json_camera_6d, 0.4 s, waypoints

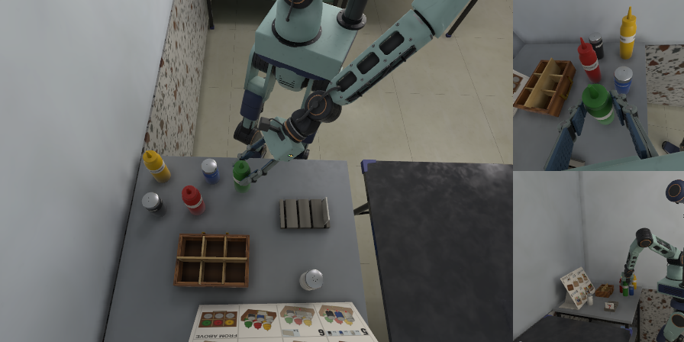R -37 0 802, -68 52 53, -37 -85 37, 49. Base. Camera 872, 3 -42 -91
{"arm": {"position": [-0.037, 0.000, 0.802], "rotation": [-0.639, -0.056, -0.767, -0.368, -0.854, 0.369], "gripper": 0.049}, "base": [0.000, 0.000, 0.000]}

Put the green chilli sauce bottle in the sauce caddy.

{"arm": {"position": [-0.106, 0.092, 0.690], "rotation": [-0.598, 0.000, -0.801, -0.470, -0.810, 0.351], "gripper": 0.041}, "base": [0.000, 0.000, 0.000]}
